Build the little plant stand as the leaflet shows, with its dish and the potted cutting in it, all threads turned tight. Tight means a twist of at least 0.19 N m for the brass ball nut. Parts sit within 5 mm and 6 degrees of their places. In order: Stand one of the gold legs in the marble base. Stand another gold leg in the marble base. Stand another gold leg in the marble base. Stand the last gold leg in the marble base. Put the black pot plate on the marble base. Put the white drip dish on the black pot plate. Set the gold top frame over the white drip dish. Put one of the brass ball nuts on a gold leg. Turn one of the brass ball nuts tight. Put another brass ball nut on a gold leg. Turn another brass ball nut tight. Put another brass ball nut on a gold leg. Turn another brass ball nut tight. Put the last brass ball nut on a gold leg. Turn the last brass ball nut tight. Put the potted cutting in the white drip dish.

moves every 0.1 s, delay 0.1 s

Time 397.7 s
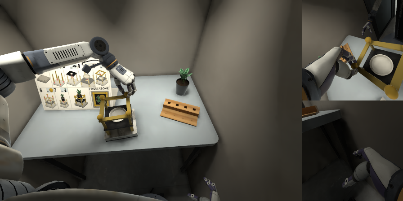C548 R558689273460570559583500556096t515488623i521606624m504606625r487607622l472604602e545610165 L469605357500600500408500538015t515470624i525440626m506440625r490460561l482466561e391549313

L500499500500517500500
L500500500500528501500e523497516
Re502502498 L500500500500538501500
L500499500500543500500l500501502
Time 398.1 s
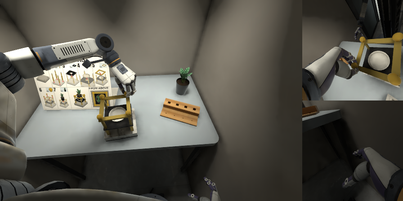C548 R558688273460571559583500556096t515488623i521606624m504606625r487607622l472604602e546609164 L469604357500600500423500564015t519469624i525439627m505441624r490460561l482466561e396548317

L500499500500542500500t496477491
L499499499500533500500i496518494m500505497
L499499499500523500500t494478491m501503498
L498498499500512501500t492478492i497519493m501501499
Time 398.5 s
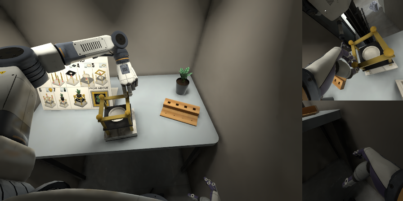C548 R558688273460570559583500556096t515488623i521606624m504606625r487607622l472604602e546609164 L470605357500600500466501594012t523468624i524437627m505444623r490460561l481467562e409549324

L498498499500505501500t491479493i497520493m501500500
hold
hold
L499499500501498500500t495484495i498515495
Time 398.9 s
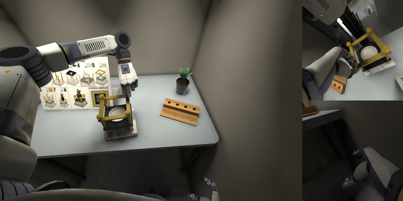C548 R558688273460570559583500556096t515488623i521606624m504606625r487607622l472604602e546609164 L470605357500600499473501596014t521468624i524437627m506441625r490460561l481467562e412549325

L499499500501496500500t498494499i499505499m500501500
L499499499500492500500t501501500i500499500m500499500l500499500
L499499499500487500500t501503500i499496500m500497500l500499500
L499499499500480500500t501504499i499495499m500496499l501500500e484497492
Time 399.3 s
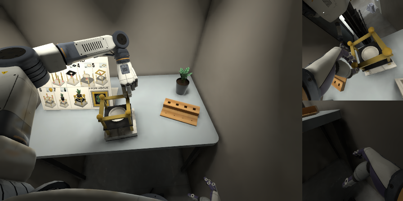C548 R558688273460570559583500556096t515488623i521606624m504606625r487607622l472604602e546609164 L469604357500600500465500594018t522470625i524436627m506439625r490460561l480466562e410549325

L499500499500472500500t497508499i499491498m500492499r500500502l500499500
L499500499500465500500t495505500i500495499m501491500r500499503l499497498
L499500499500460500500t494502500i500499499m501495500r500499503e467500480
L499500500500463499500m500499501r500500502l500498500
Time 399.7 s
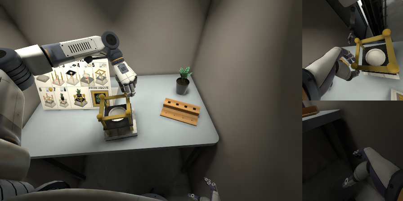C548 R558688273460570559583500556096t515488623i521606624m504606625r487607622l472604602e546609164 L469604357499600500423499564033t517476624i524429626m506429625r490459563l479464560e398548318

L500500500500472499500i500502500r500500502l500498500
L501500500500484499500
L501499500m500501500
Lr500500501l500499499
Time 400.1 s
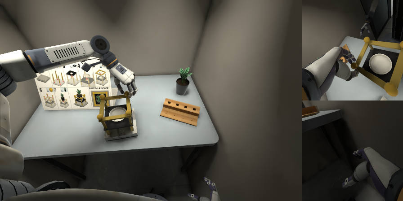C548 R558689273460570559583500556096t515488623i521606624m504606625r487607622l472604602e546609164 L469605357500600500409500542031t516476624i524430626m506430625r490459565l479462560e392549314

hold
Lt499496501i500506500m500505500
Lt499496500
Lt500496500i500506500m500505500
Lt500495500i500506500m500505500
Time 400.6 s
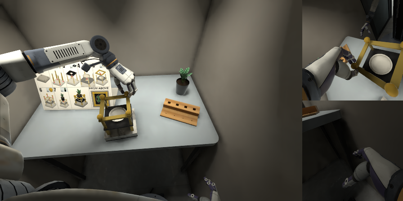C548 R558689273460570559583500556096t515488623i521606624m504606625r487607622l472604602e546609164 L469605357500600500409500542024t515473625i524435626m506434625r490459566l479461560e392549314

Li500506500m500505500
Lt500499500i500502500m500501500
Lt501487496i499508497m500506497r500500499l500500499
L500501501t503473489i497514494m500512493r500500497l501500497
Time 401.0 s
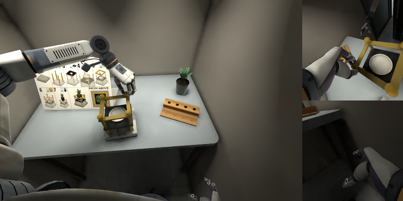C548 R558689273460570559583500556096t515488623i521606624m504606625r487607622l472604602e546609164 L469604357500600500409500542018t515471625i524439626m506438626r490459566l479461559e392549314

Lt504464483i497519492m499517491
Lt504466484m499516492r500500497l501499497
Lt504466484i496519492m499517492r500500497l501500497
Ll500500498
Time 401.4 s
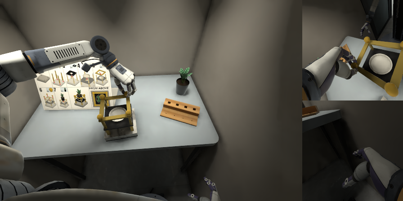C548 R558689273460570559583500556096t515488623i521606624m504606625r487607622l472604602e546609164 L469605357500600500409500542014t516468624i526439625m505439625r490459562l479461556e392549314

Lt504467485r500500497l500500498
hold
Li497520492r499499497l500499498
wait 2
Lr500500499l502501504
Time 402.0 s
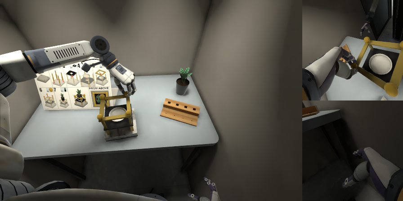C548 R558689273460570559583500556096t515488623i521606624m504606625r487607622l472604602e546609164 L469605357500600500409500542014t515469624i524439626m504439625r490459558l479460552e392549314

hold
Lm501516493l502502504
Ll502502503
hold
Ll502502503
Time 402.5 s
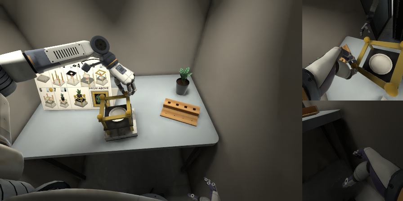C548 R558689273460570559583500556096t515488623i521606624m504606625r487607622l472604602e546609164 L469605357500600500409500542015t515469624i524439626m506439625r490459557l480463557e392549314

hold
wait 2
L500499500500507500500e505497504
Re501500500 L500499500500516501500
L501500500500528501500
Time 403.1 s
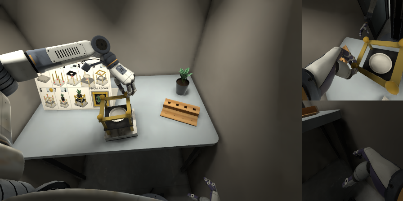C548 R558689273460570559583500556096t515488623i521606624m504606625r487607622l472604602e546610165 L469605357500600500412501548015t517469624i524439626m506439625r490459557l481464560e393549314

L500499500500538500500e530501520
L500499500500543500500
L499500500500542500500
L499499499500534501500l500502503e526497512
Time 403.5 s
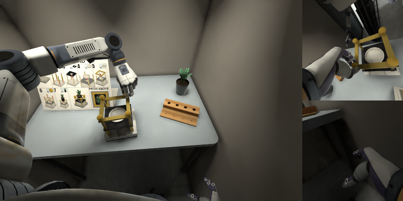C548 R558690273460570559583500556096t515488623i521606624m504606625r487607622l472604602e545610164 L470606357501600500450500586012t526467624i524438626m505444624r490459557l481464560e404550321

L498499499500523501500t491470487m500509495
L498499499500513501500t488472488m500506496
Lt486474488m501504497
L497499500t485475489m501503498
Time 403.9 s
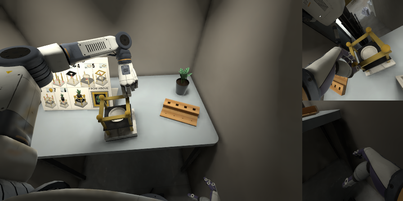C548 R558689273460570559583500556096t515488623i521606624m504606625r487607622l472604602e545610164 L470605357500600500477500597009t530466623i524437626m505447623r490459557l480466562e412549326

Lm501502498
Lt493481493i498517494m500502499
Lt495494498i499506498m500501499
Lt500501500i500499500m500499500
Lt499503500i499497500m500497500
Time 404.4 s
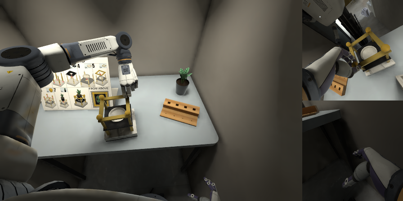C548 R558689273460570559583500556096t515488623i521606624m504606625r487607622l472604602e545610164 L470605357500600499477501597010t531466623i524436626m505446623r490459557l480466562e412549326

Lt499505500i499496500m500495500
L497499499t492512501i499491499m501483501r500501503l499498499
Lt489510501i500493499m501482501r500501506l500498499
Lt489506501i501497499m502484501l499496497
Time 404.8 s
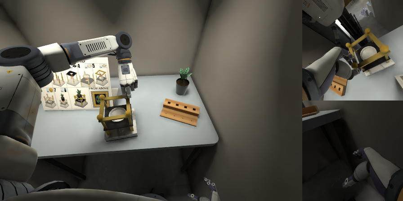C548 R558689273460570559583500556096t515488623i521606624m504606625r487607622l472604602e546610165 L469605357500600500477500597029t526475624i523429626m505434624r490460559l479465562e412549326

Lt493501501m501496501l500497499
L501500500t496500500i500501500m500502500r500500502l500497499
Lm500504500r500500502
Lt498500500r500500502
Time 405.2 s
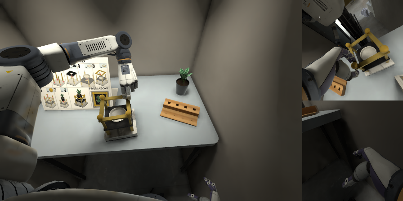C548 R558689273460570559583500556096t515488623i521606624m504606625r487607622l472604602e546610165 L469605357500600500477500597036t516478624i524428625m506427625r490460564l479461560e412549326

Lr500500502
hold
hold
L500499500
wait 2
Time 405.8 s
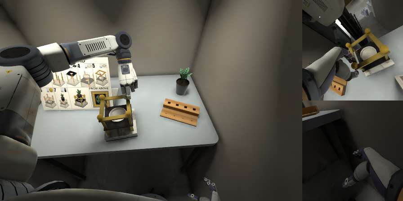C548 R558689273460570559583500556096t515488623i521606624m504606625r487607622l472604602e546610165 L469605357500600500477500597036t515478624i524428625m506428625r490460566l479461560e412549326

hold
R500499500 L500499500
R500495500 L500496500e500495500
R500490500e501491499 L500490500e500489500
R500485500e500485500 L500484500e500483500
R500481500e500481500 L500480500e500480500
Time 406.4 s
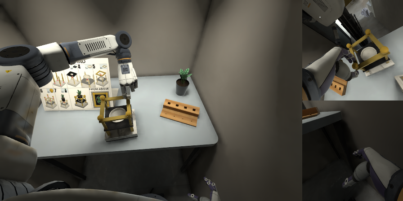C548 R558688273460570559583500556096t515488623i521606624m504606625r487607622l472604602e546609164 L469604357500600500477500597036t515478624i524428625m506428625r490460566l479461560e412548326

R500476500e502477499 L500476500e499477500
R500472500e505475497 L500473500e499476500
R500473500e503476497 L500473500e499476500
R500478500e500479500 L500478500e500478500
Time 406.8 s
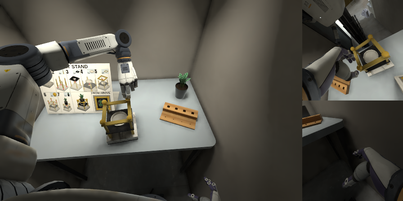C548 R558687273460570559583500556096t515488623i521606624m504606625r487607622l472604602e548607163 L469603357500600500477500597036t515478624i524428625m506428625r490460566l479461560e412546326

R500480500e499480501 L500481500e500480500
R500479500e500479500 L500480500e500479500
R500480500e500480500 L500480500e499480500
R500479500e501480500 L500479500e499480500
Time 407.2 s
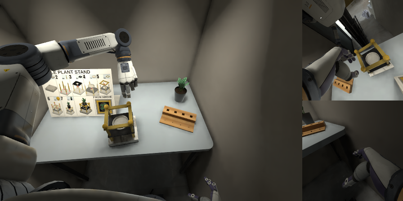C548 R558687273460570559583500556096t515488623i521606624m504606625r487607622l472604602e547607163 L469602357500600500477500597036t515478624i524428625m506428625r490460566l479461560e412546326

R500480500e500480500 L500480500e500480500
R500481500e499480501 L500480500e500479500
R500480500e499480501 L500480500e500479500
R500478501e500479500 L500479500e499479500
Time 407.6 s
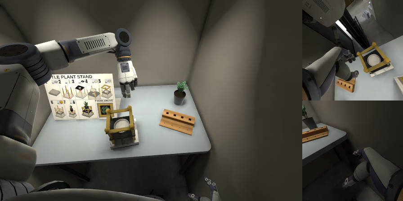C548 R558687273460570559583500556096t515488623i521606624m504606625r487607622l472604602e547609163 L469602357500600500477500597036t515478624i524428625m506428625r490460566l479461560e412547326

R500480500e499479501 L500480500e499480500
R501479500e500479501 L500479500e499479500
R501477500e501478500 L500477500e500478500
R500478500e501478499 L500477500e500478500
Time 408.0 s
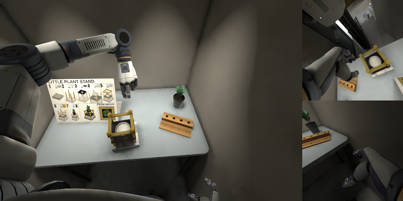C548 R558687273460570559583500556096t515488623i521606624m504606625r487607622l472604602e548608163 L469603357500600500477500597036t515478624i524428625m506428625r490460566l479461560e412546326

R499479500e499479500 L500479500e500478500
R500480500e499480500 L500480500e500479500
R500480500e499480500 L500480500e500480500
R500482500e499480501 L500482500e500481500
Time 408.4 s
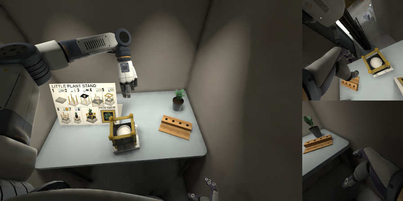C548 R558687273460570559583500556096t515488623i521606624m504606625r487607622l472604602e547609163 L469602357500600500477500597036t515478624i524428625m506428625r490460566l479461560e412547326

R500485500e495482503 L500486500e500482500
R500489500e495486503 L500490500e500486500
L500495500
hold
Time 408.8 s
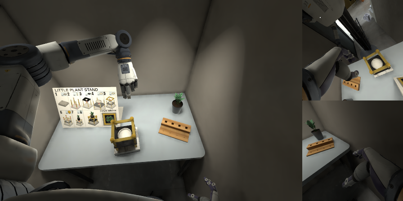C548 R558689273460570559583500556096t515488623i521606624m504606625r487607622l472604602e546609164 L469604357500600500477500597036t515478624i524428625m506428625r490460566l479461560e412548326

hold
hold
hold
hold
B500500506
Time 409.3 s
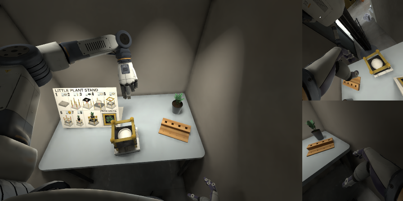C548 R558688273460570559583500556096t515488623i521606624m504606625r487607622l472604602e546609164 L469604357500600500477500597036t515478624i524428625m506428625r490460566l479461560e412548326

B500500518
B500500532
B500500546
B500500557
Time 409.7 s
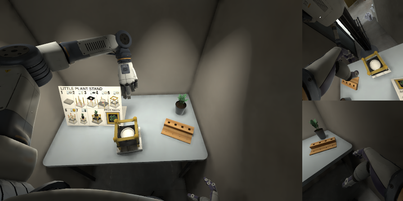C548 R558689273460570559583500556096t515488623i521606624m504606625r487607622l472604602e547609165 L469604357499600500477500597036t515478624i524428625m506428625r490460566l479461560e409548324

B500500565
B500500570
B500500572
B500500571
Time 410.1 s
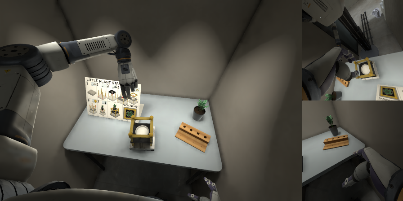C548 R558688273460570559583500556096t515488623i521606624m504606625r487607622l472604602e547609166 L469604357500600500477500597036t515478624i524428625m506428625r490460566l479461560e409548323

B500500566
B500500560
L500500500500500500500 B500500549
B500500538
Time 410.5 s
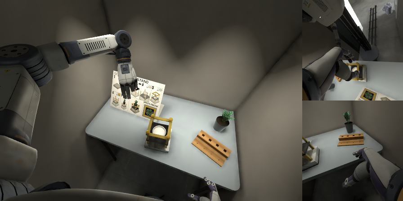C548 R558688273460571559583500556096t515488623i521606624m504606625r487607622l472604602e546609164 L469604357500600500477500597036t515478624i524428625m506428625r490460566l479461560e412548326

B500500524
hold
hold
hold
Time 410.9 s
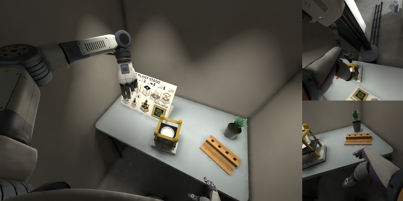C548 R558688273460571559583500556096t515488623i521606624m504606625r487607622l472604602e546609164 L469604357500600500477500597036t515478624i524428625m506428625r490460566l479461560e412548326

hold
hold
hold
hold
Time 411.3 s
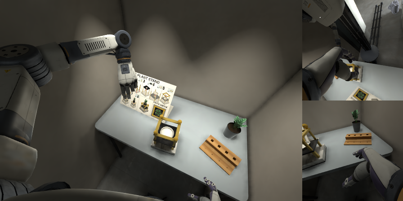C548 R558688273460570559583500556096t515488623i521606624m504606625r487607622l472604602e546609164 L469604357500600500477500597036t515478624i524428625m506428625r490460566l479461560e412548326

hold
hold
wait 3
Ri501500500r500494501l500499500
Ri502500500m501500500r500467498l502482507
